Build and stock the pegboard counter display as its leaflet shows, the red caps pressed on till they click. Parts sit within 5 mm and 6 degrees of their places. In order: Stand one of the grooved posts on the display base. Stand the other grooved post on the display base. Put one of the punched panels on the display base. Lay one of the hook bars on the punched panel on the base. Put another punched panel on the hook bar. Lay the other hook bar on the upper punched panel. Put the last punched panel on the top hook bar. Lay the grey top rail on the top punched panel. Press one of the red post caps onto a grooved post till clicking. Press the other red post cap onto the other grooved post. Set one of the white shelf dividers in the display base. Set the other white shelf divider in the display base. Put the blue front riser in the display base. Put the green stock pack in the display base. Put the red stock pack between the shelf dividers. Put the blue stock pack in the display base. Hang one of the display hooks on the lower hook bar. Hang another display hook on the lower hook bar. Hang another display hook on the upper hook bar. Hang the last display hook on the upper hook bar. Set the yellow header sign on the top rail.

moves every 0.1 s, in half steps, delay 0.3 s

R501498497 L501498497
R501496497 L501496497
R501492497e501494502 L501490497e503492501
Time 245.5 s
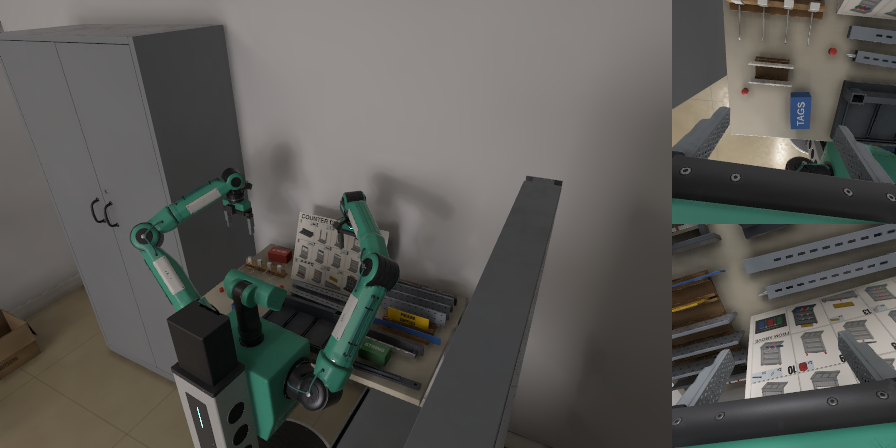C528 R509730613500600499417501556110e524690522 L397713637501600500583499444110e322694592

R499484498e501484502 L500482496e501482502
R498474496e501476502 L500474496e501474502
R500468496e501470502 L501468497e501468502
R501462497e501464502 L501460497e504462503
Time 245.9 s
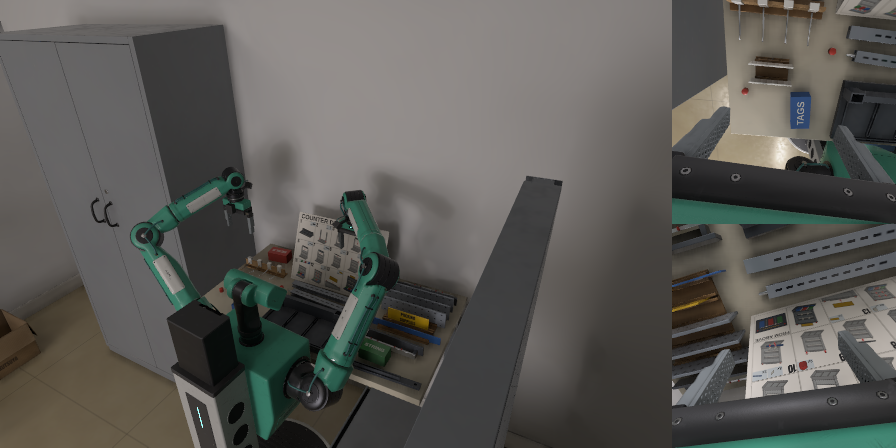C528 R509728613500600499417501556110e524690522 L397712637501600500583499444110e323693592

R501454497e500460504 L501454497e504458503
R501448497e498460505 L501448497e505456502
R501448497e498460505 L500448496e506456499
R501454497e500462504 L500454496e504458500
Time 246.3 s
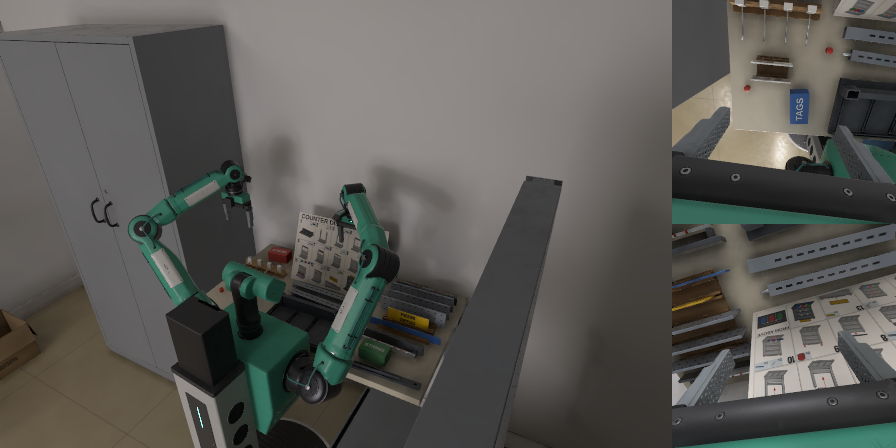C528 R509721613500600499417501556110e524683522 L397704637501600500583499444110e323686592

R500458496e501462502 L499458498e503460501
R501460497e501462502 L499458498e504460503
R501462497e501462502 L501460497e502460504
R501460497e502462504 L503460496e502460504
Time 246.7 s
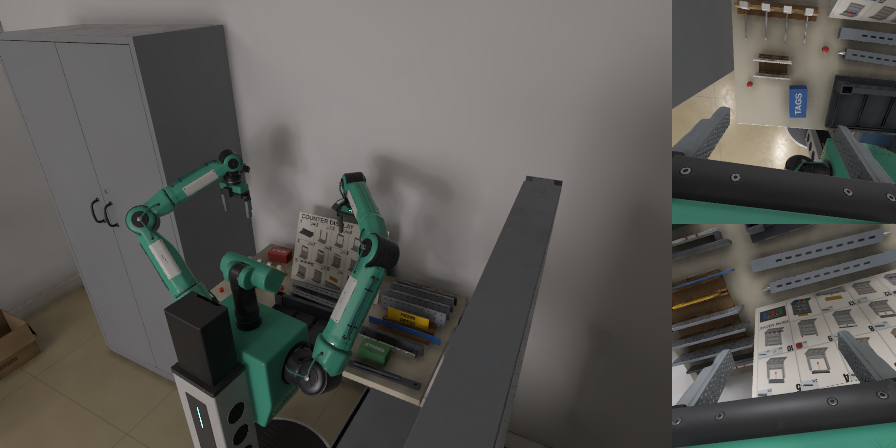C528 R509710613500600499417501556110e524674523 L397694636501600500583499444110e323677592

R501456497e502460504 L500456496e503458501
R500454496e499460503 L500454496e503456501
R500458496e501460502 L500456496e503458501
R501460497e502462504 L501460497e502460504
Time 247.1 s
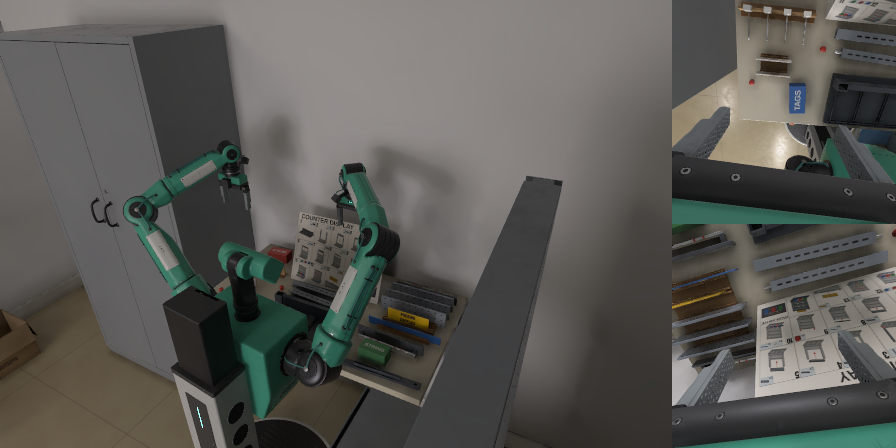C528 R509702613500600499417501556110e524665523 L397685637501600500583499444110e323668592

R501458497e500462504 L501458497e504458503
R501458497e499462503 L501458497e504458503
R500458496e501460502 L500458496e503460501
R500460496e501462502 L500460496e502460504
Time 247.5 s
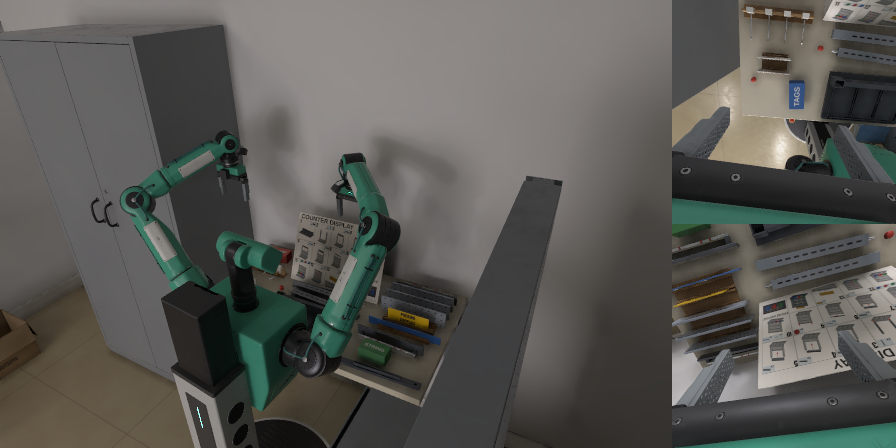C528 R509692613500600499417501556110e524656523 L397676637501600500583499444110e323659592

R501458497e500462504 L501456497e504458503
R501458497e500462504 L501456497e504458503
R501460497e502462504 L501460497e501460502
R500460496e501462502 L500460496e501460502
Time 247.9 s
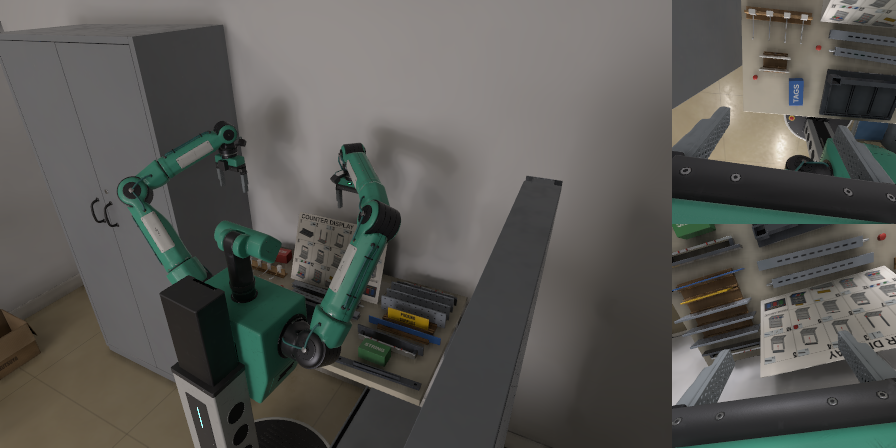C528 R509684613500600499417501556110e524647523 L397667637501600500583499444110e323650592

R500458496e499462503 L500456496e504458503
R500456496e500462504 L500456496e504458503
R501458497e500462504 L501458497e504458503
R501460497e502462504 L501460497e502460504
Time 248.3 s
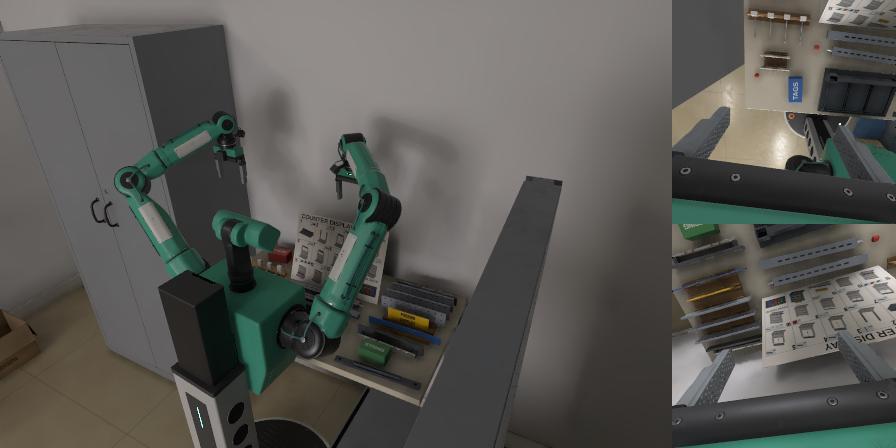C528 R509675613500600499417501556110e524638523 L397658637501600500583499444110e323641592

R501460497e502462504 L501458497e504458503
R501458497e501460502 L500458496e503458501
R500458496e499460503 L502456495e503458501
R500456496e499460503 L500456496e504458503
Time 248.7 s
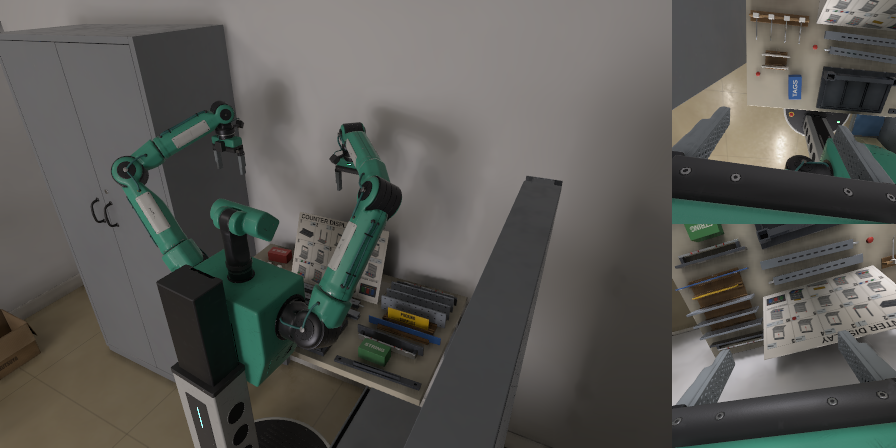C528 R509666613500600499417501556110e524629523 L397649637501600500583499444110e323632592

R500456496e502462504 L500458496e504458503
R501462497e502462504 L501462497e502460504
R501470497e504462503 L501468497e500462504
R500476496e503468501 L500474496e498470505
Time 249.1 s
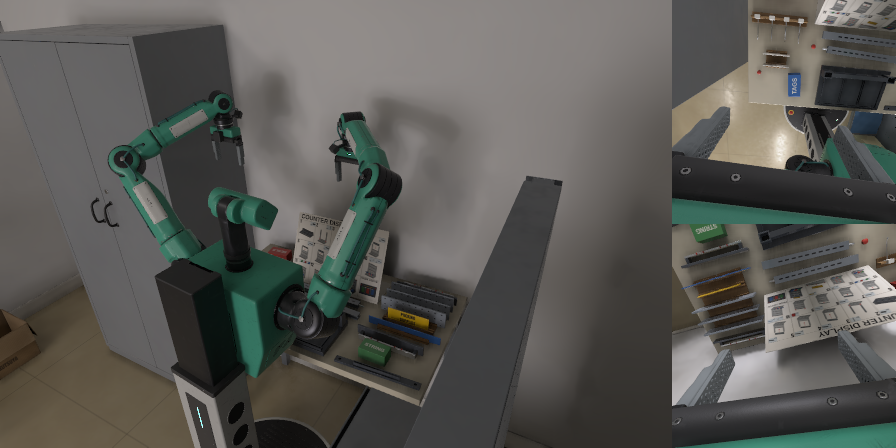C528 R509658613500600499417501556110e524620523 L397641637501600500583499444110e323623592

R500482496e501482502 L500482496e502482504
hold
hold
hold
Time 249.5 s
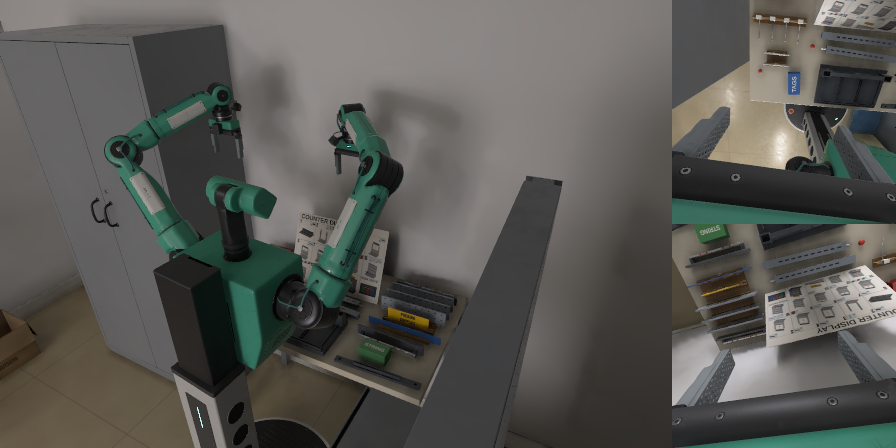C528 R509651613500600499417501556110e524612522 L397634637501600500583499444110e322615592

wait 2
R500496496 L500496496
R501492497e502496504 L500490496e504492503
R501484497e502488504 L500484496e504484503
R502476495e502480504 L503476496e504476503
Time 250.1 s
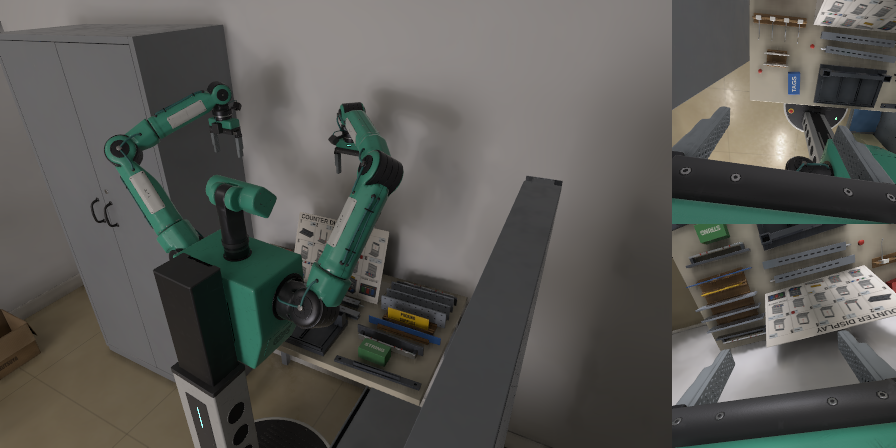C528 R509650613500600499417501556110e524611522 L397634637501600500583499444110e322614592

R502470495e501472502 L500470496e504470503
R500462496e500464504 L500462496e504462503
R500456496e500460504 L500454496e504458503
R501450497e498460505 L501448497e507454501
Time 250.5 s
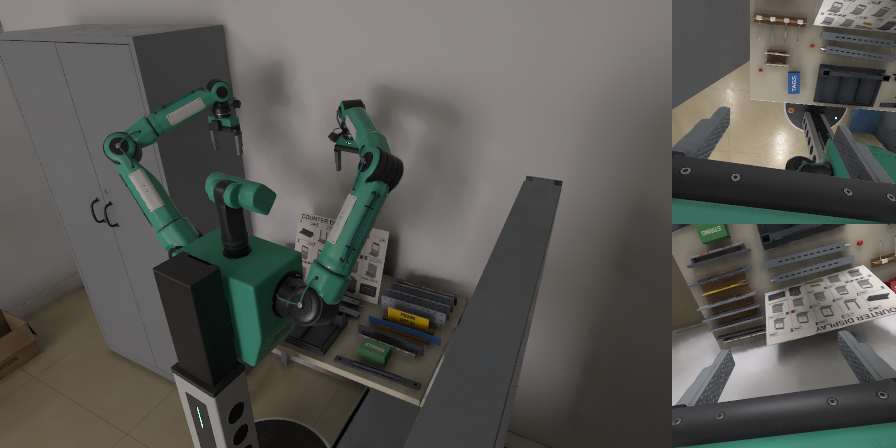C528 R509647613500600499417501556110e524608522 L397631637501600500583499444110e322611592

R501446497e498460505 L501446497e509454500
R500450496e498460505 L502450495e505456502
R500456496e500460504 L502456495e504458503
R500458496e502460504 L500458496e504458503
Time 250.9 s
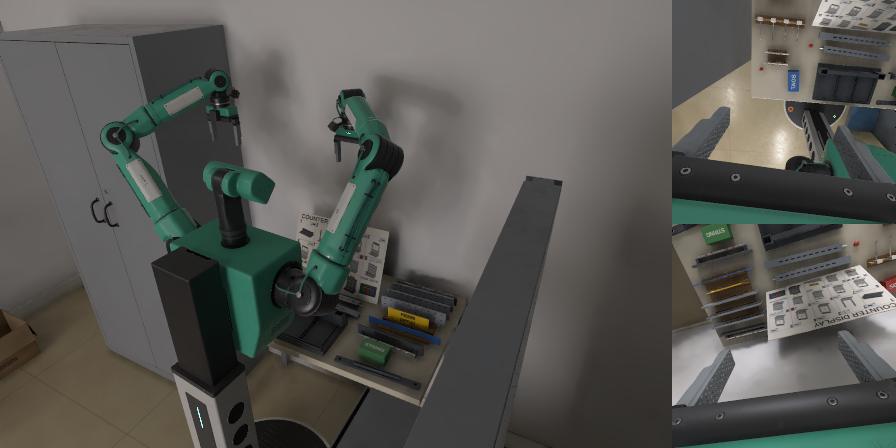C528 R509638613500600499417501556110e524599522 L397621637501600500583499444110e323602592

R501458497e502460504 L500456496e504458503
R503456496e500460504 L500456496e504458503
R502458495e502462504 L501458497e504458503
R500458496e502462504 L501458497e504458503
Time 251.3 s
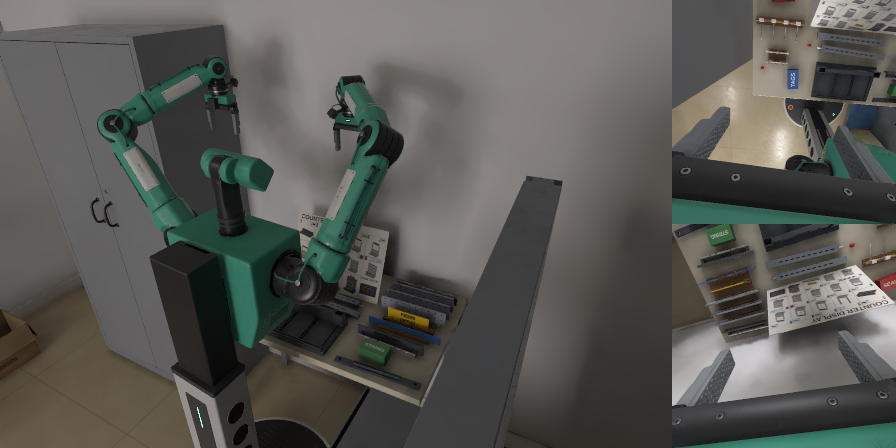C528 R509628613500600499417501556110e524590523 L397611637501600500583499444110e323593592

R500460496e500460504 L500458496e504458503
R500456496e500460504 L500456496e504458503
R500456496e500460504 L500456496e504458503
R501456497e500460504 L502454495e504458503
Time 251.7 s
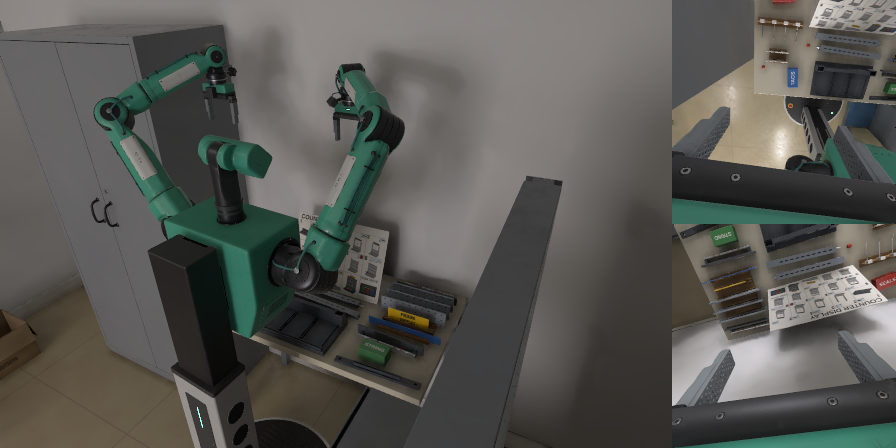C528 R509620613500600499417501556110e524581523 L397603637501600500583499444110e323584592

R503458496e500460504 L502456495e504458503
R502456495e500460504 L500456496e504458503
R500458496e502462504 L500458496e504458503
R500456496e500462504 L500456496e504458503
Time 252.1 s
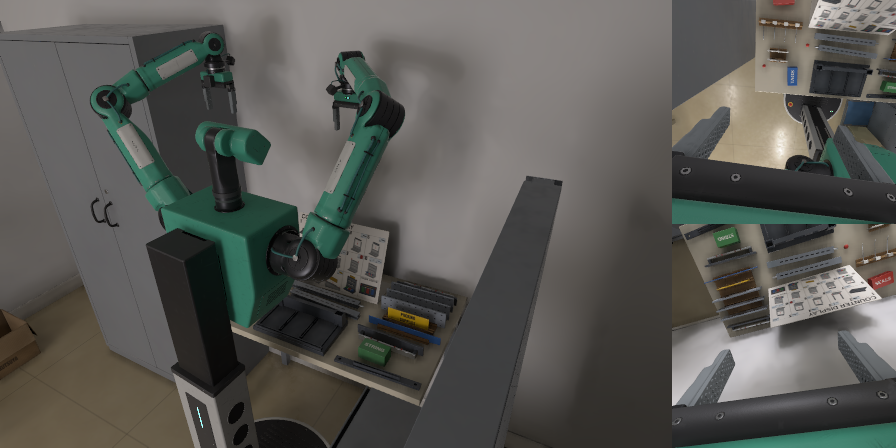C528 R509610613500600499417501556110e524572523 L397593637501600500583499444110e323575592

R500460496e500462504 L502458495e504458503
R500458496e500462504 L502458495e504458503
R500456496e500462504 L500456496e504458503
R502456495e500462504 L501456497e504458503
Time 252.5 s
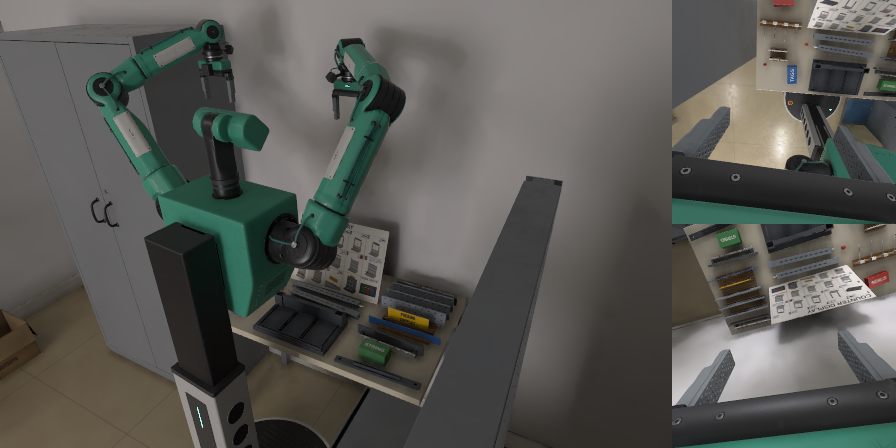C528 R509600613500600499417501556110e524563523 L397584637501600500583499444110e323566592

R502458495e500462504 L503458496e504458503
R500460496e500462504 L502460495e504458503
R500460496e500462504 L500458496e504458503
R500460496e500462504 L500458496e504460503
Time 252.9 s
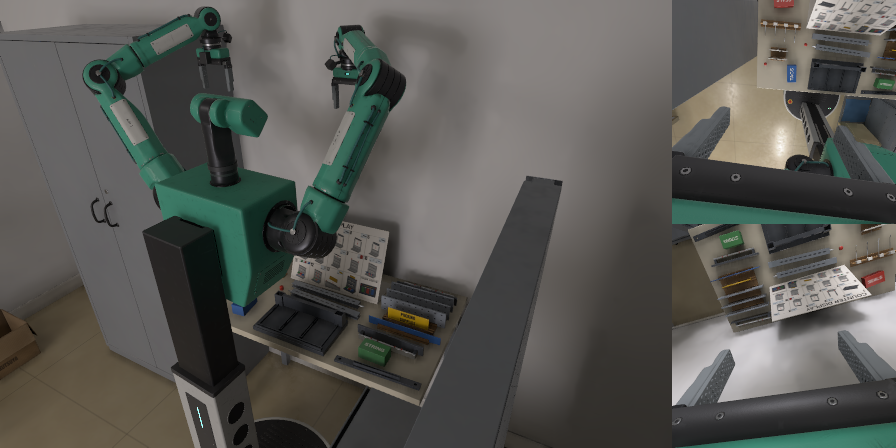C528 R509592613500600499417501556110e524554523 L397576637501600500583499444110e323557592

R502458495e500462504 L500458496e504460503
R500458496e500462504 L500460496e504460503
R500460496e501462506 L500458496e504460503
R501462497e503464505 L502462495e502460504
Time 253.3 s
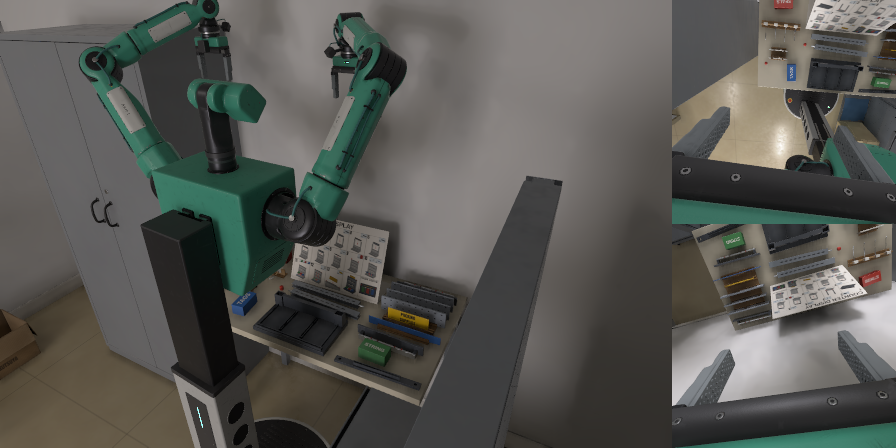C528 R509584613500600499417501556110e524545522 L397567637501600500583499444110e323548592

R503468496e504462503 L502468495e500462504
R502476495e504470503 L500476496e500470504
R500484496e502482504 L500482496e502480504
R500492496
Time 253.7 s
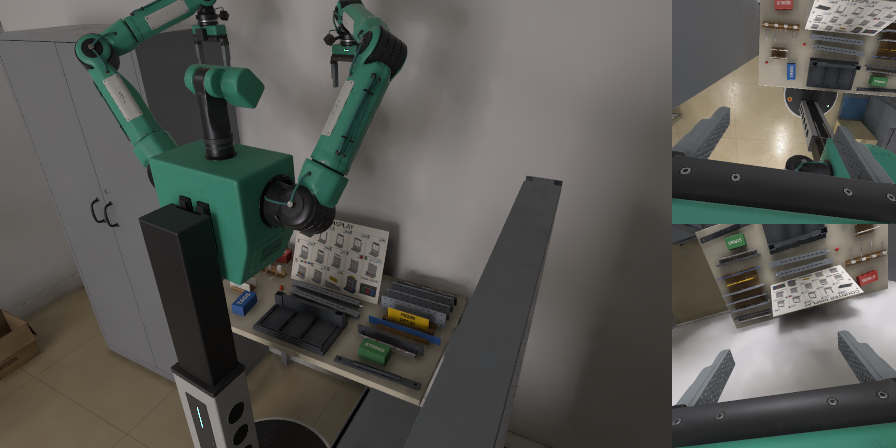C528 R509574613500600499417501556110e524536523 L397558637501600500583499444110e323539592

hold
hold
hold
hold
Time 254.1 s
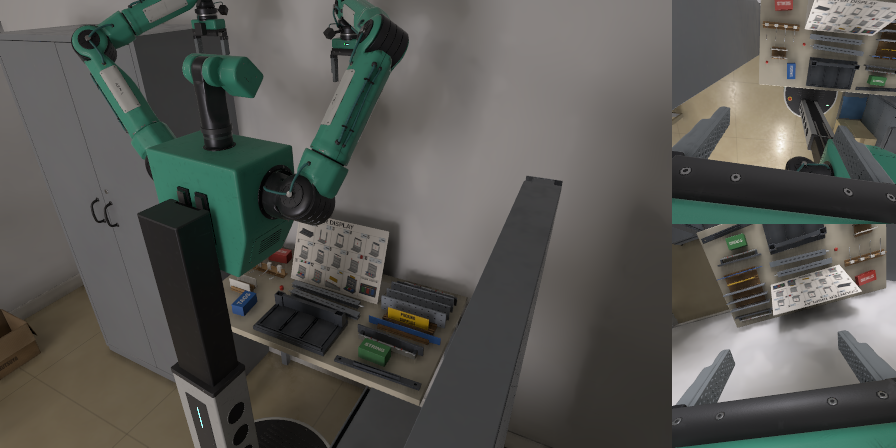C528 R509571613500600499417501556110e524531522 L397554637501600500583499444110e322535592

hold
R498500496501500502500
R494508501503502505500
R488518508503504510500
R481530516503506516500
R469542524505508524500
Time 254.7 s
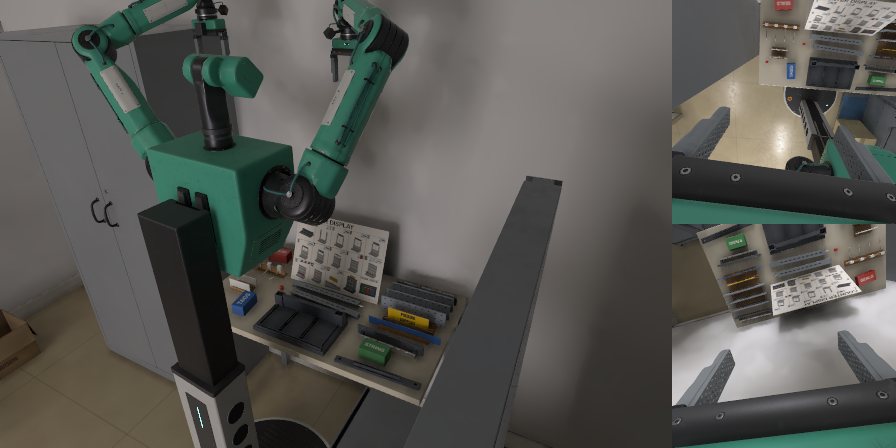C528 R509571613500600499417500556110e524531522 L397554637501600500583499444110e322535592

R460552528504512531500
R451558532504516536500
R443560534503522543500
R434560534500526551500
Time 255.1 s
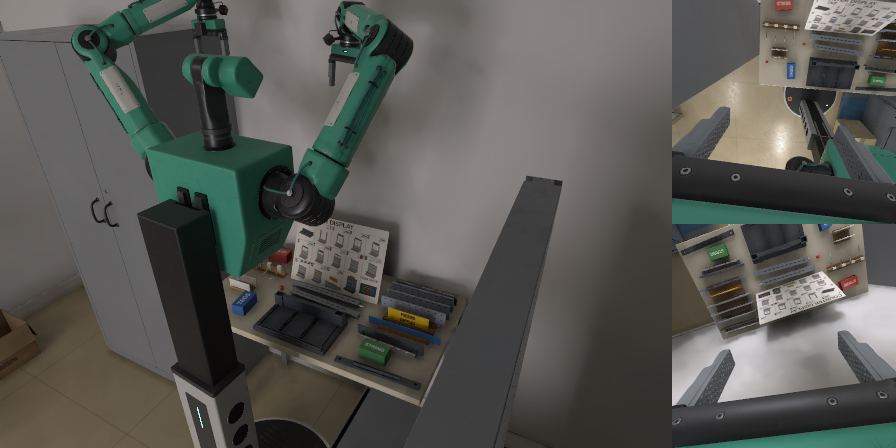C528 R504578618488599502421489560110e528535525 L397554637501600500583499444110e322535592

R428556535496532557500
R426552535492538562500
R428546535485544565500
R435540536476550571500
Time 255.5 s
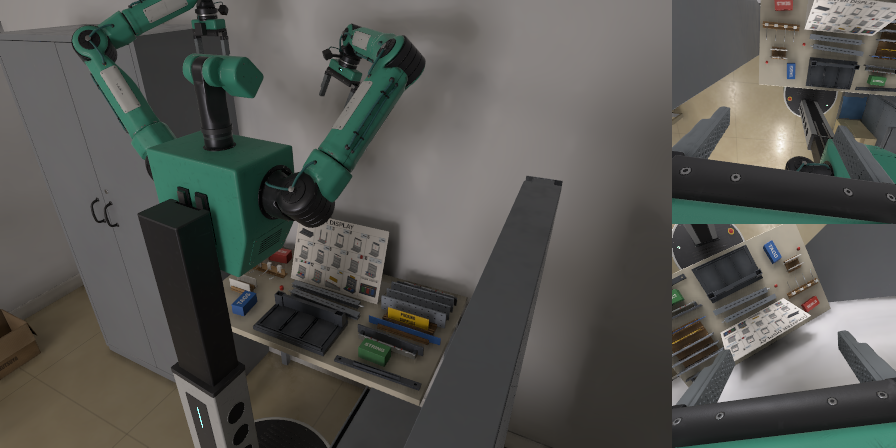C528 R494590625463593507435469569110e537545530 L397554637501600500583499444110e322535592

R445534538469554575500
R458530538461558576500
R474532539451560579500
R492540539443562580500e548618503
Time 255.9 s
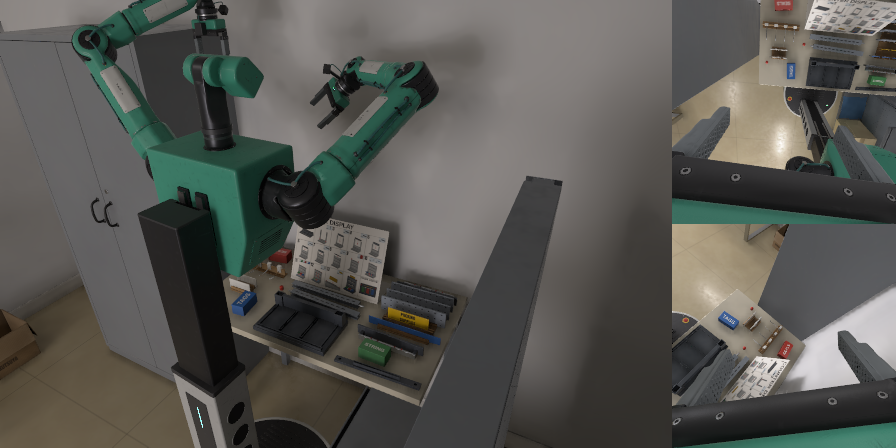C528 R476602635425563519485456589110e547561536 L397554637501600500583499444110e322535592

R511552537438562579500e544624499
R527566534431562578500e538620491
R536582525425560576500
R544602512422558573500
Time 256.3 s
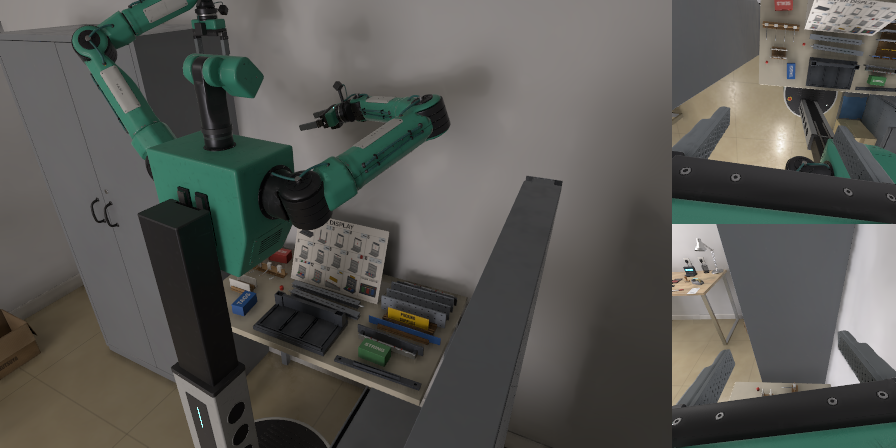C528 R469610644413525542543499590110e558582538 L397554637501600500583499444110e322535592

R546620498420556569500
R542634482418554566500
R535642463418552561500
R529646444419548557500
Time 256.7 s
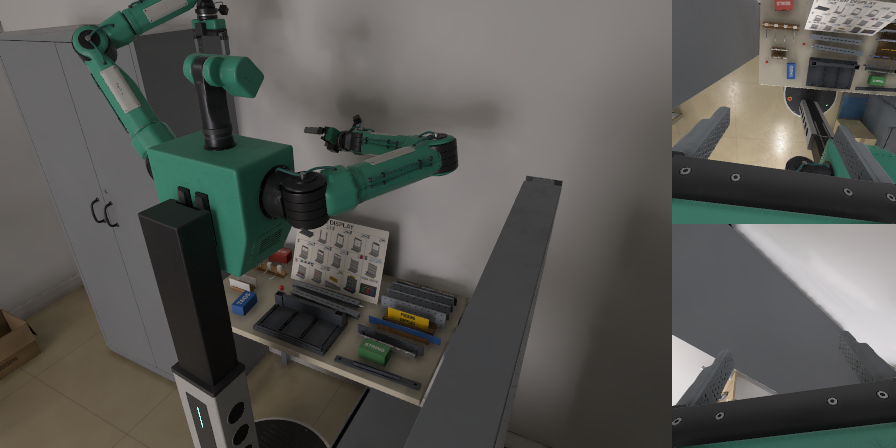C528 R477629650430511570555570545110e565607534 L397554637501600500583499444110e322535592

R520646426420544550500
R509638413423542543500e500572458
R501628404427538537500e497572457
R495614396431534533500e495560458
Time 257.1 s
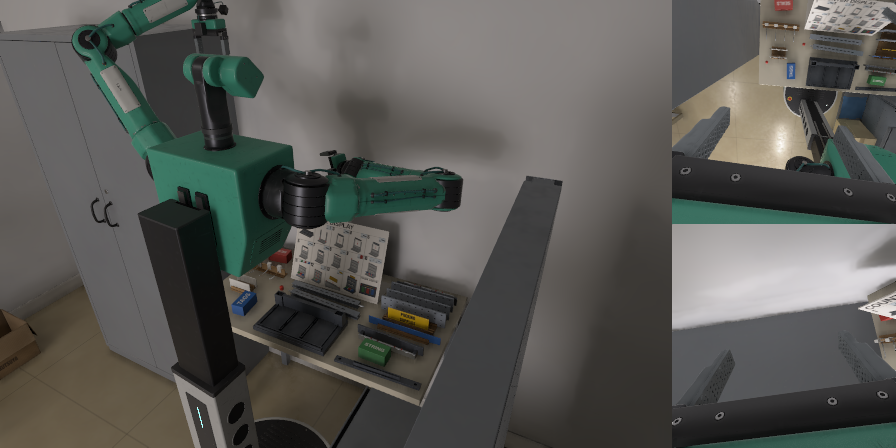C528 R484660643451532581517595474110e568629525 L397554637501600500583499444110e322535592

R491598393436530528500e496548460
R486582398442524523500e496540464
R485568405449520518500e494534469
R485552414456516514500e493530472
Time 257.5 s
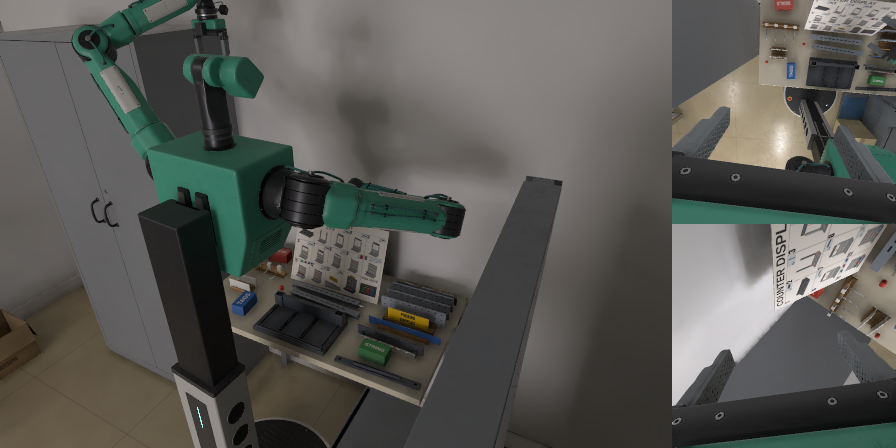C528 R485688623460561568477565428110e567644515 L397554637501600500583499444110e322535592

R486540425463514511500e495524476
R488528439472510507500e496518482
R493518457480506505500e497512488
R494510474488504503500
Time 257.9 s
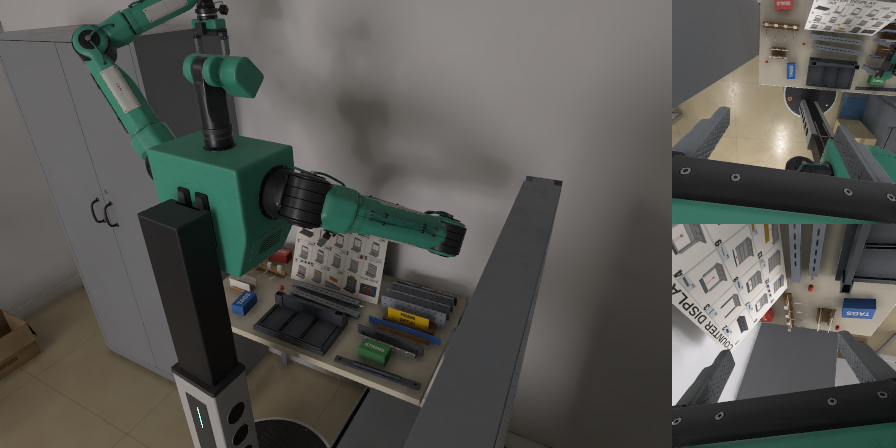C528 R482704602459578547456528415110e566653507 L397554637501600500583499444110e322535592

R497502488
hold
R499498498
hold
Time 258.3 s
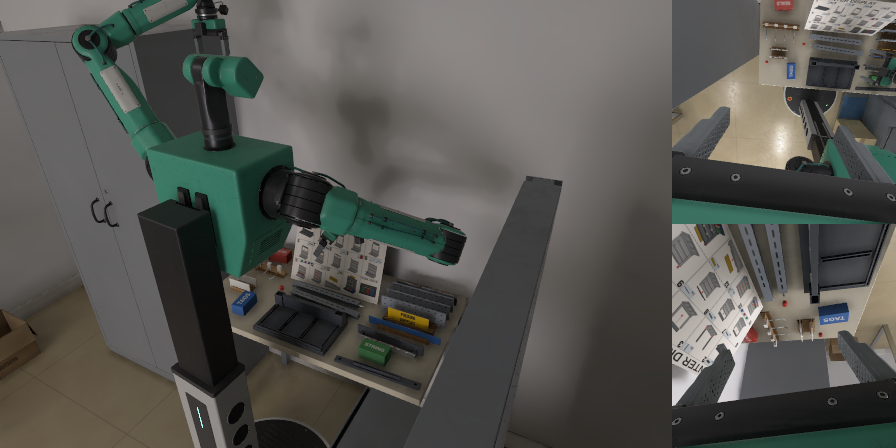C528 R480708592458583536450512414110e566656503 L397554637501600500583499444110e322535592

hold
hold
hold
R500496496
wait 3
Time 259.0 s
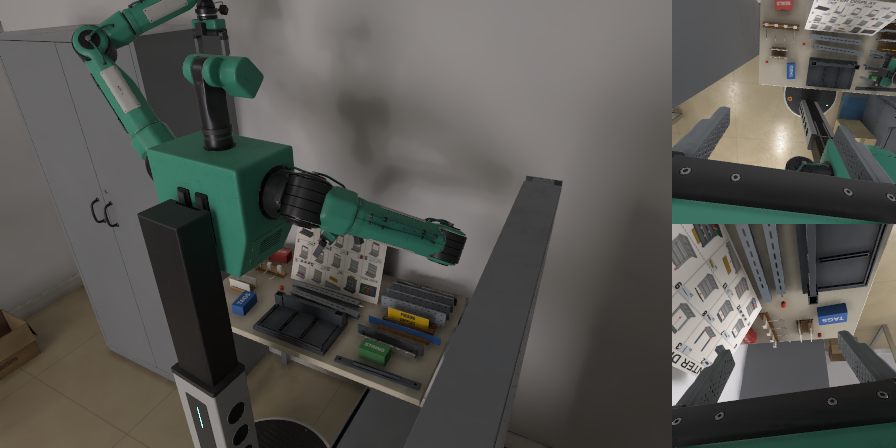C528 R480708592458583536450512414110e566656503 L397554637501600500583499444110e322535592

R503514501500500500460
R506530508500500500460
R511552514499500498460
R518570520499500498464
R523582525
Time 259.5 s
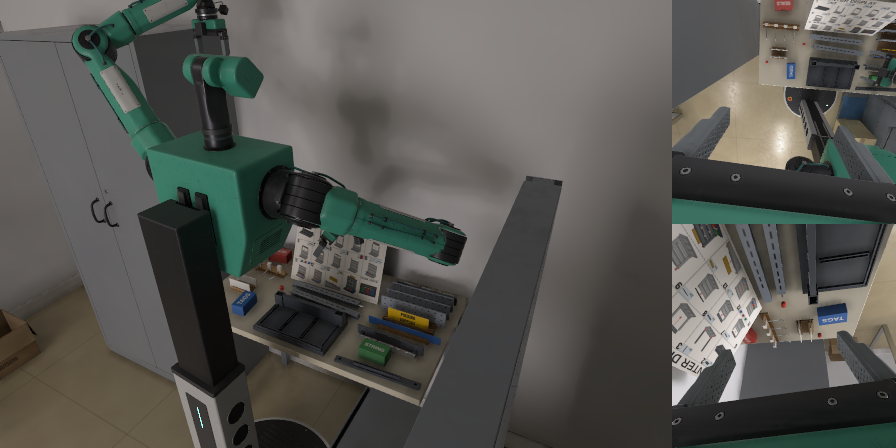C528 R481709592458583536450512414098e566656503 L397554637501600500583499444110e322535592

R526586525
R526590525
R526590527
R525590528
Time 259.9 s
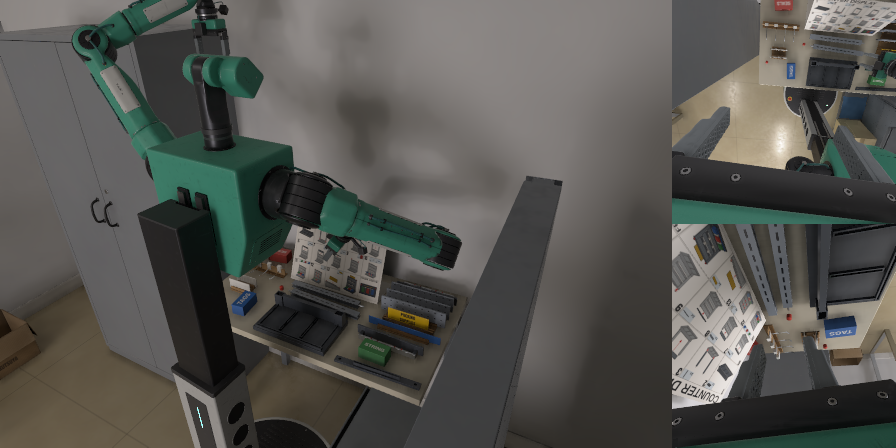C528 R484722596458584535450511414040e563661504 L397554637501600500583499444110e322535592

R526590527
R526590527e470526530
R525588528
R517584525
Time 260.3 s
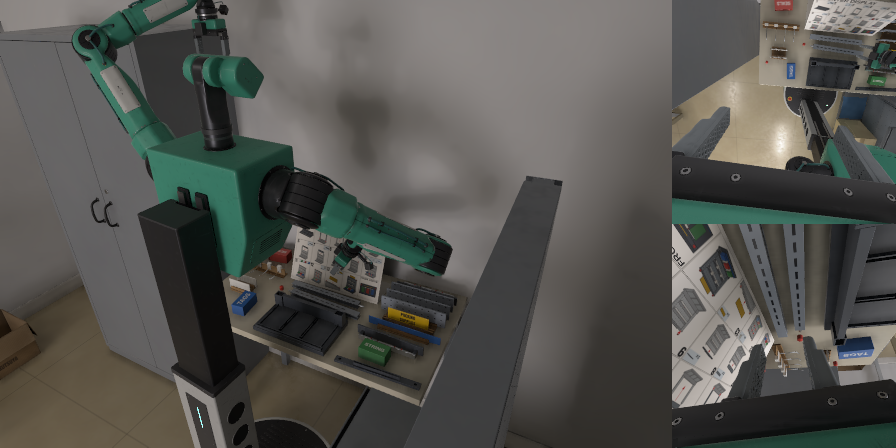C528 R490744603458584535450511414040e557668508 L397554637501600500583499444110e322535592

R508576521
R500554518
R494534510
R497514504
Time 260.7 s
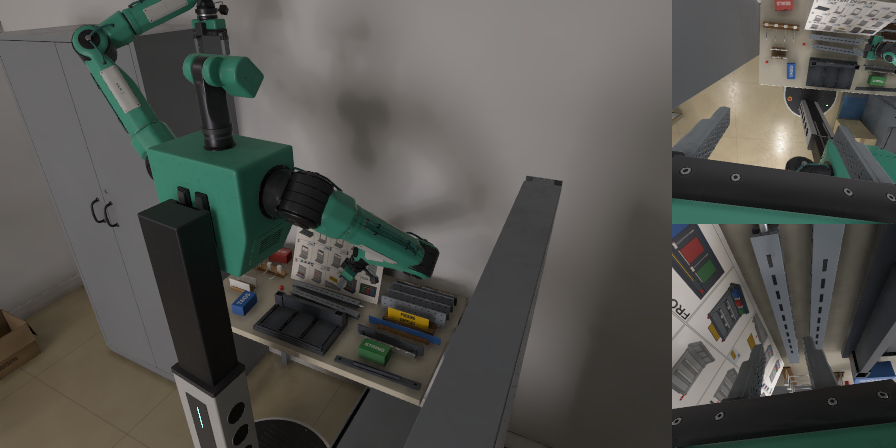C528 R495764609458584535450511414040e550674514 L397554637501600500583499444110e322535592

hold
R501498497
hold
R499500498501500502500
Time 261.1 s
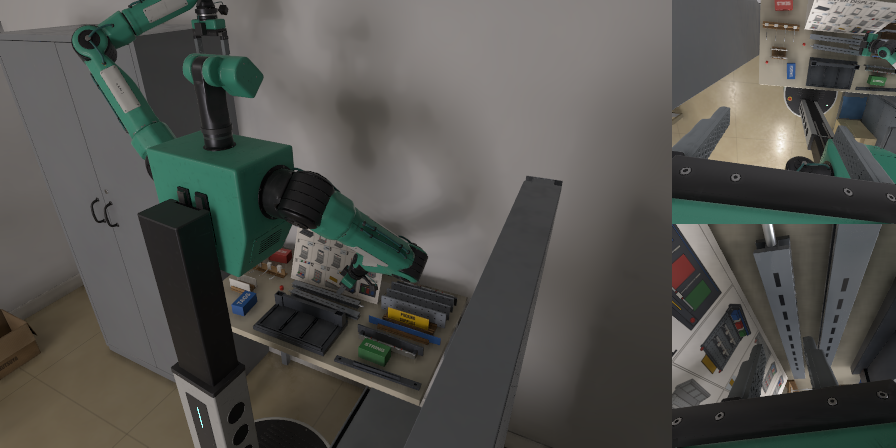C528 R494773612458584535450511414040e544679518 L397554637501600500583499444110e322535592

R493510499
R485522501
R481530502
R483532506
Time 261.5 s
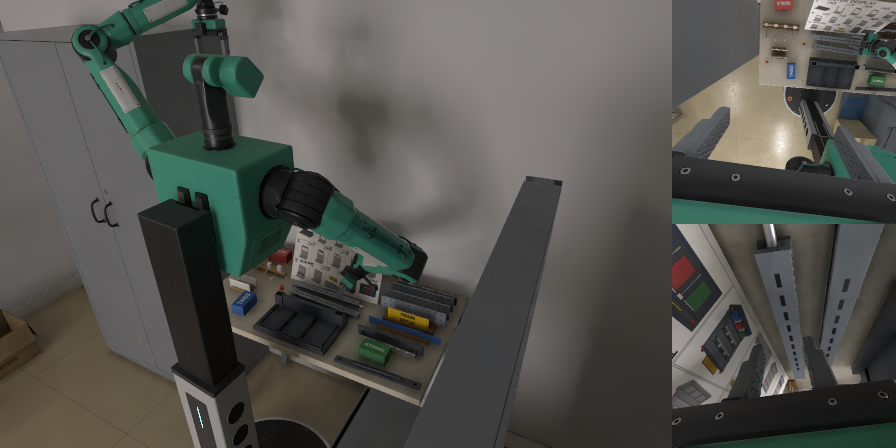C528 R494773613458583536450512414040e544679518 L397554637501600500583499444110e322535592

R486532507
R486528507502500499497
R489520505
R493514503e485506514
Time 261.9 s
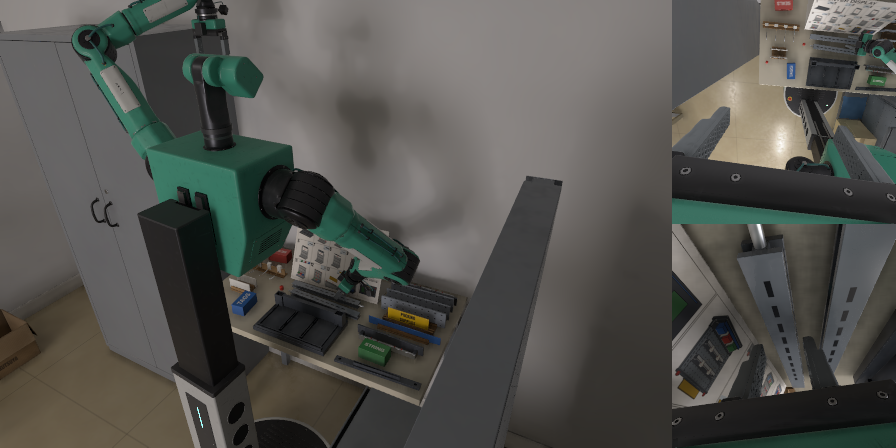C528 R490781614458583536450511414040e539683520 L397554637501600500583499444110e322535592

R496508500e492502511
hold
R501498497
R501498497500500500463
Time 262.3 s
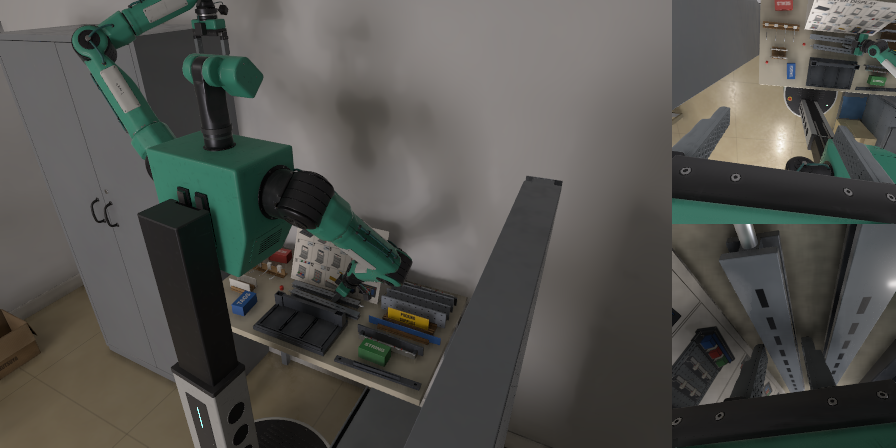C528 R488785615458583536450512414037e534685522 L397554637501600500583499444110e322535592

R501498497
hold
hold
R500498500
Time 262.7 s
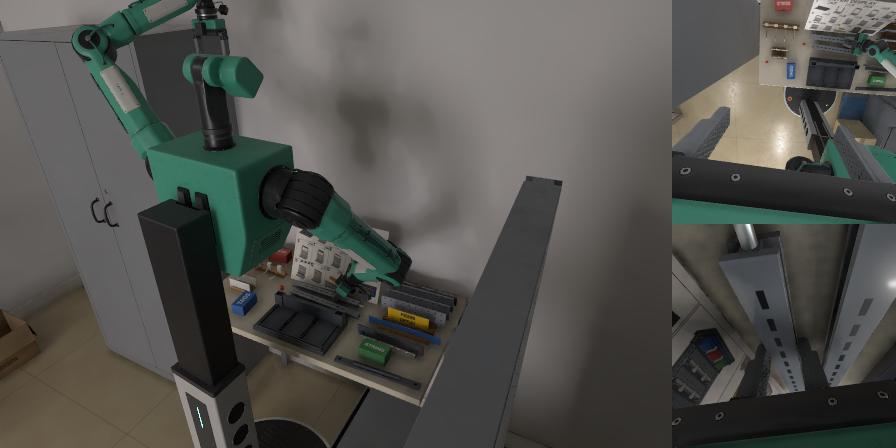C528 R488785615458583536450512414029e534685523 L397554637501600500583499444110e322535592

R500486500
R499474498
R499466498501500502500
R499466498
R501478497
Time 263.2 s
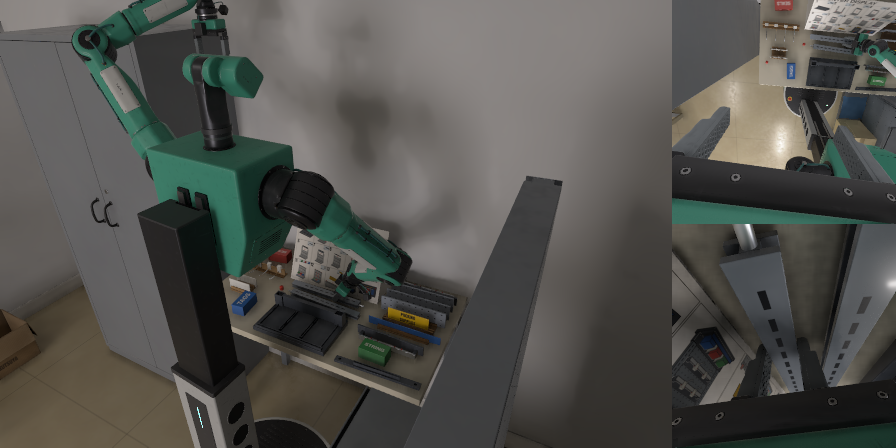C528 R488785615458584536450512414028e534685523 L397554637501600500583499444110e322535592

R500490496
hold
R499496498
R499494498
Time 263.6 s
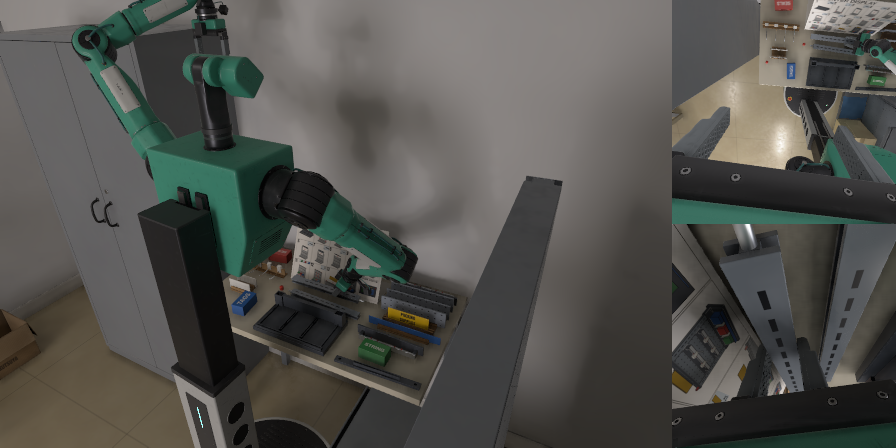C528 R488779615458583536450512414028e538683522 L397554637501600500583499444110e322535592

R495482494504496498500
R489466486505492496500
R476446474507486492500
R463432460512480488500
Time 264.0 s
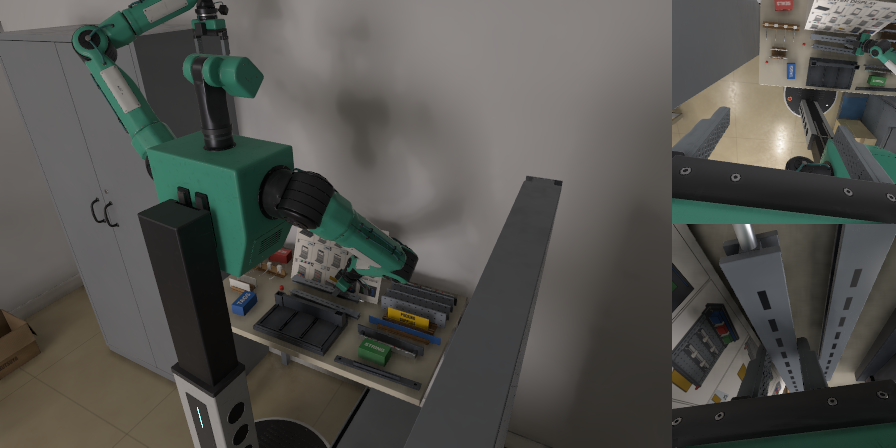C528 R488779615458583536450512414028e538682522 L397554637501600500583499444110e322535592

R452426452515478486500
R446422448516476483500
R444426449516476481500
R446430453517476481500
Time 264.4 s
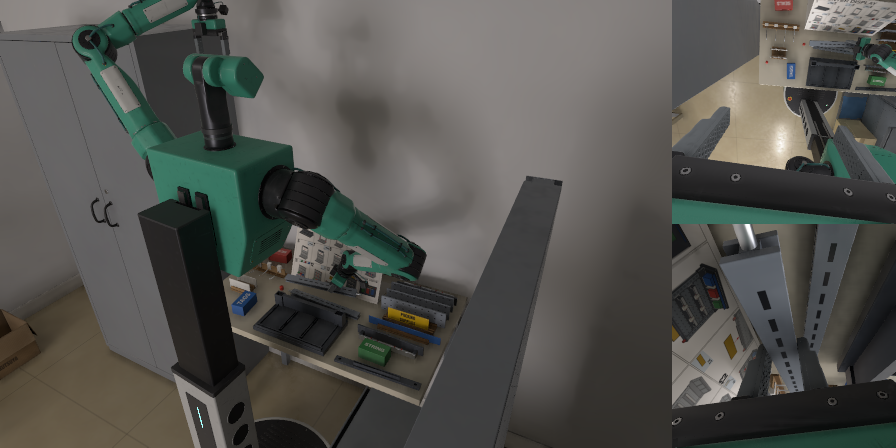C528 R484771612460584536458518411028e545678518 L397554637501600500583499444110e322535592

R450434455519476480500
R450436460518478478500
R455442466516478477500
R457446470516480477500e494496520
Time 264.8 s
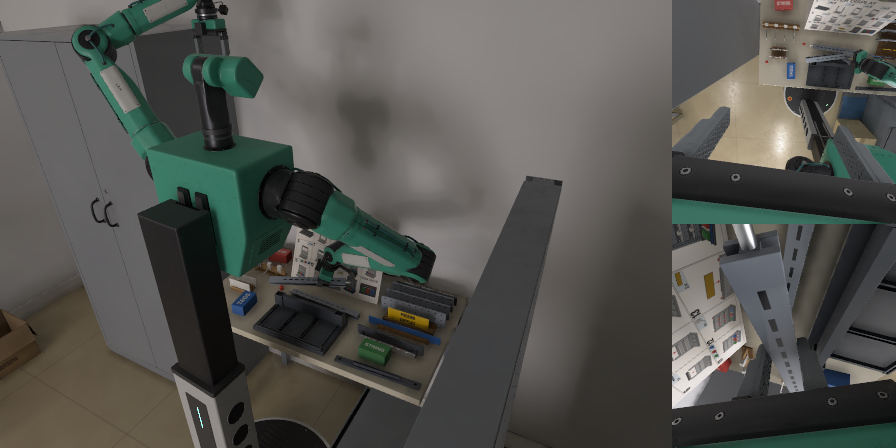C528 R472753600467585540481535408028e549676512 L397554637501600500583499444110e322535592

R460452477515480475500e491498528
R463454482514482473500e485502534
R467460487514482473500
R470462492513482472500
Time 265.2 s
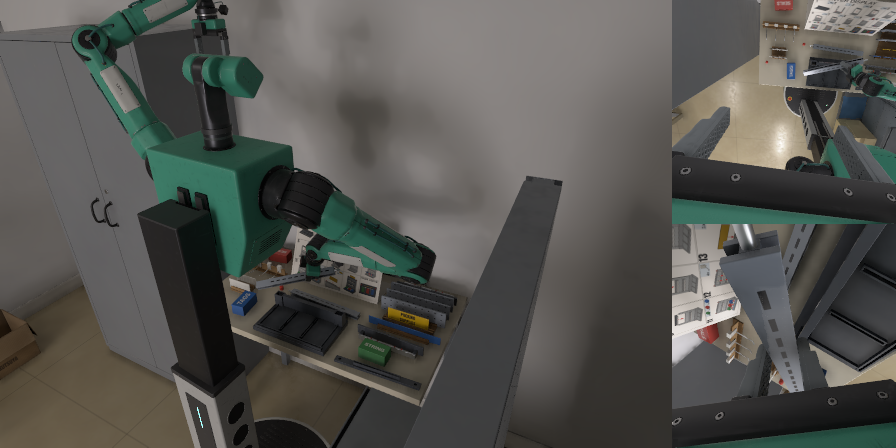C528 R462740592476586546504548412028e549676513 L397554637501600500583499444110e322535592

R475466499510484471500
R477468502510484471500
R478470504508484470500
R480472510508484470500
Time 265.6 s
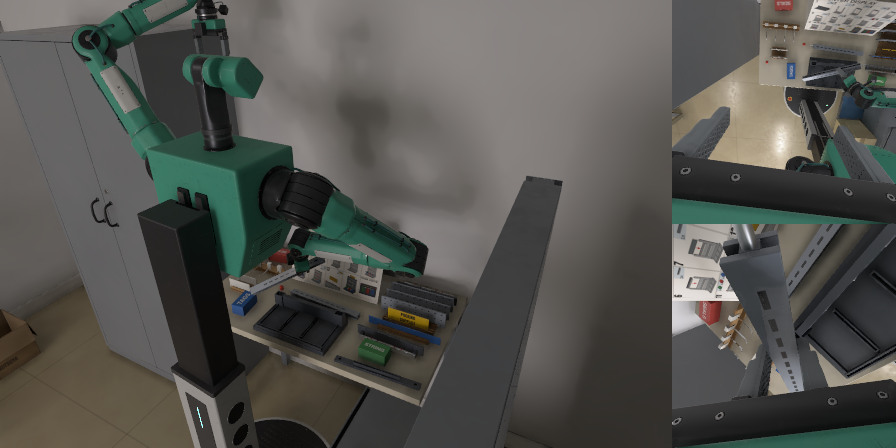C528 R455731590488585552527553420028e545677521 L397554637501600500583499444110e322535592

R480474514505486469500
R481474516505486469500
R481474516502486468500
R483474519501486469500
